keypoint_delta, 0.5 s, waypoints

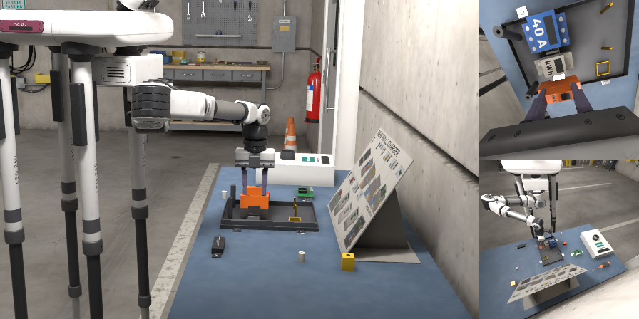R 50 479 1544, 1 100 0, 100 -1 -6, 44. Base. Camera 584, 0 24 97, 100 -1 0

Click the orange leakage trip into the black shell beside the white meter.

R499521501513499496490499501 B500500500
